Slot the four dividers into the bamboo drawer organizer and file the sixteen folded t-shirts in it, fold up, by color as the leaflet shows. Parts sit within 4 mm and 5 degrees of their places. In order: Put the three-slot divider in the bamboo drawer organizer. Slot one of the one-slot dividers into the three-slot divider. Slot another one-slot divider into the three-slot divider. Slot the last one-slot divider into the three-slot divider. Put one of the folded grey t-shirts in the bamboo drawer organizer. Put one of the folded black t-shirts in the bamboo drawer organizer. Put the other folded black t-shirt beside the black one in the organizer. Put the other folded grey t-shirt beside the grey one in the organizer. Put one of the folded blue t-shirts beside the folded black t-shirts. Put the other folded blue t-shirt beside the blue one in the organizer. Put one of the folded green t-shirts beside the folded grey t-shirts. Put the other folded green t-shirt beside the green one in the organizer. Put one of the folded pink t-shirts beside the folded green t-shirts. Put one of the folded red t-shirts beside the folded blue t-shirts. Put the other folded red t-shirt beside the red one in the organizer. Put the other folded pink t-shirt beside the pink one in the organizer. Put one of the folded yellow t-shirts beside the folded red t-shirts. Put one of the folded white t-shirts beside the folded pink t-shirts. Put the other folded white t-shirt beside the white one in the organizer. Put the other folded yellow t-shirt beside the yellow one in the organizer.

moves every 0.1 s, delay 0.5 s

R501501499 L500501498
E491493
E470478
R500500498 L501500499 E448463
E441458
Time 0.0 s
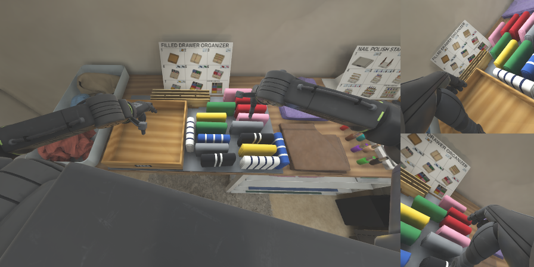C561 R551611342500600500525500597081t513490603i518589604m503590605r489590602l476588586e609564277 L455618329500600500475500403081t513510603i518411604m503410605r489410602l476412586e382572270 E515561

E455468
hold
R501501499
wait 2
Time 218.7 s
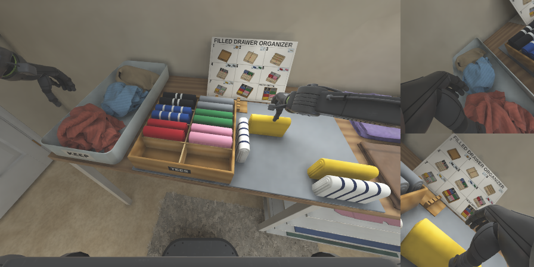C550 R576601362503598521516479597064t513501605i518577606m503577606r489577602l477578590e620542276 L398572348500600500500500400063t513499604i517423605m503423605r489423602l478424591e376545254 E500550

R500512499t500503500m500495500r500495500l500495500
Rt500503500i500496500m500494500r500495500l500494500
Rt500503500i500496500m500494500r500495500l500495500
Rt500503500i500496500m500494500r500495500l500495500
Rt500503500i500495500m500494500r500494500l500495500
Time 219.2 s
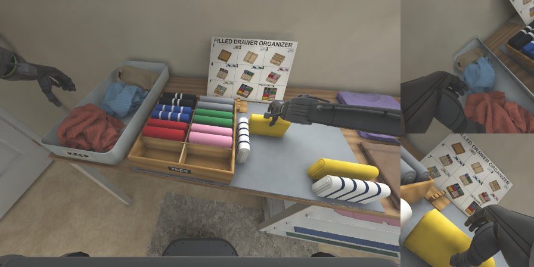C550 R576611362503598520516479597053t513505605i518572606m503570606r489570602l477569591e619547278 L398572348500600500500500400063t513499604i517423605m503423605r489423602l478424591e376545254 E500550

Rt500504500i500495500m500499500r500494500l500495500
Rt500505500i500494500r500494500l500495500
Rt500505500i500494500r500499500l500495500
R501501499t500500499i500494499m500500499l500495500
Ri500493499l500495500
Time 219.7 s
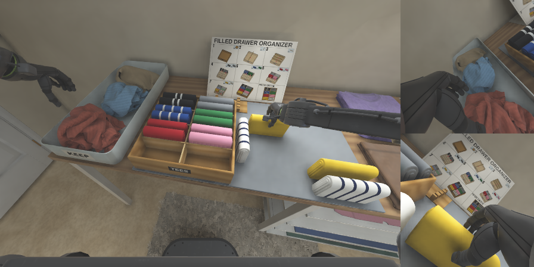C550 R575613362503598521516479597042t513510605i518566606m503562606r489562602l477561592e619548278 L398572348500600500500500400063t513499604i517423605m503423605r489423602l478424591e376545254 E500550

Rt500507499i500497499m500497499r500497499l499501500
Rt500515498i500496499m500496499
Rt501519497i500495498m500495499
Ri500493498l500501500
Rt501515498
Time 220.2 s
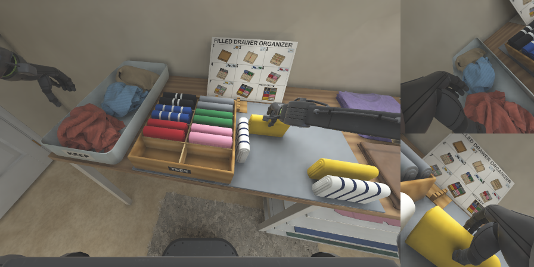C550 R576613362503598521516479597036t513511605i518559605m503561605r489559603l477554592e619548278 L398572348500600500500500400063t513499604i517423605m503423605r489423602l478424591e376545254 E500550

R500496499r501497499
R500488499t500515498
R500474499
R500458499
R500445498e503477490
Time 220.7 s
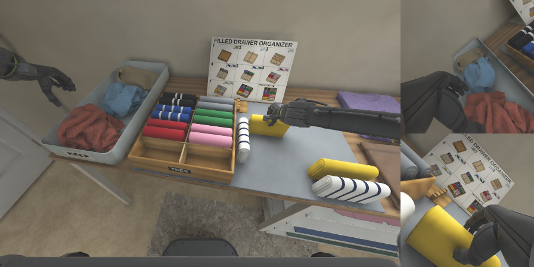C550 R576613362503598521516479597033t513514604i518559605m503559605r489559602l477555592e619548278 L398572348500600500500500400063t513499604i517423605m503423605r489423602l478424591e376545254 E500550

R500438498e502475490
R492440496e498475495
R479447493e493476502
R462462489e486477512
R448479485e479480522
